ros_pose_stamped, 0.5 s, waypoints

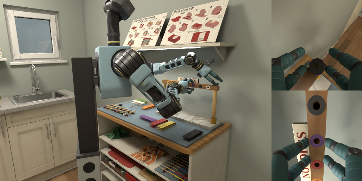R 600 184 1146, 87 50 1, 1 0 -100, 21, tips 19 -18 131, 19 19 131, -19 19 131, -19 -18 130. L 694 33 1186, 69 -30 -66, -40 -92 -1, 42, tips 19 29 131, 19 -29 131, -19 -27 130, -19 24 128. Base. Camera -85 -911 1368, 25 95 -20, 96 -26 -2
right_pose: {position: {x: 0.6001, y: 0.1840, z: 1.1462}, orientation: {x: -0.610, y: 0.351, z: -0.356, w: 0.615}}
right_gripper: {position: 0.0207}
right_thumb: {thumb_x: 0.0186, thumb_y: -0.0180, thumb_z: 0.1308}
right_index: {index_x: 0.0186, index_y: 0.0190, index_z: 0.1307}
right_middle: {middle_x: -0.0186, middle_y: 0.0189, middle_z: 0.1307}
right_ring: {ring_x: -0.0186, ring_y: -0.0180, ring_z: 0.1303}
left_pose: {position: {x: 0.6943, y: 0.0332, z: 1.1861}, orientation: {x: 0.891, y: -0.190, z: 0.406, w: 0.080}}
left_gripper: {position: 0.0420}
left_thumb: {thumb_x: 0.0186, thumb_y: 0.0291, thumb_z: 0.1310}
left_index: {index_x: 0.0186, index_y: -0.0290, index_z: 0.1312}
left_middle: {middle_x: -0.0186, middle_y: -0.0274, middle_z: 0.1297}
left_ring: {ring_x: -0.0186, ring_y: 0.0241, ring_z: 0.1281}
base: {forward: 0.0000, left: 0.0000, turn_left: 0.000}

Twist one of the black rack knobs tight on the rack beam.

right_pose: {position: {x: 0.6006, y: 0.1832, z: 1.1423}, orientation: {x: -0.612, y: 0.350, z: -0.355, w: 0.614}}
right_gripper: {position: 0.0060}
right_thumb: {thumb_x: 0.0186, thumb_y: 0.0123, thumb_z: 0.1156}
right_index: {index_x: 0.0186, index_y: -0.0257, index_z: 0.0988}
right_middle: {middle_x: -0.0186, middle_y: -0.0261, middle_z: 0.0997}
right_ring: {ring_x: -0.0186, ring_y: 0.0281, ring_z: 0.0895}
left_pose: {position: {x: 0.6962, y: 0.0380, z: 1.1875}, orientation: {x: 0.902, y: 0.109, z: 0.414, w: -0.058}}
left_gripper: {position: 0.0292}
left_thumb: {thumb_x: 0.0186, thumb_y: 0.0215, thumb_z: 0.1309}
left_index: {index_x: 0.0186, index_y: -0.0217, index_z: 0.1310}
left_middle: {middle_x: -0.0186, middle_y: -0.0214, middle_z: 0.1310}
left_ring: {ring_x: -0.0186, ring_y: 0.0212, ring_z: 0.1306}
base: {forward: 0.0002, left: 0.0000, turn_left: 0.000}
